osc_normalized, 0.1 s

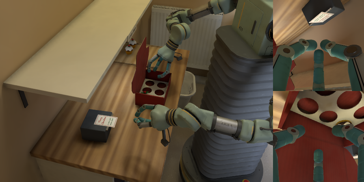R 494 -80 114, 50 9 -86, 25 94 24, 51, tips 0 -34 146, 29 17 146, -29 17 146. L 633 290 165, 66 -56 -50, 65 76 0, 8, tips 0 12 147, 10 -6 147, -10 -5 147. Base. Camera 746 988 886, -11 -76 -64, -99 14 1

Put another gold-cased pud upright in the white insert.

[-0.082, -0.121, 0.001, 0.002, -0.015, -0.091, 0.28, 0.000, 0.000, 0.000, 0.000, 0.000, 0.000, 0.000, 0.000, 0.000, 0.000, 0.000, 0.000, 0.000, 0.000, 0.000, 0.89, 0.000, 0.000, 0.000, 0.000, 0.000, 0.000, 0.000, 0.000, 0.000, 0.000, 0.000, 0.000]
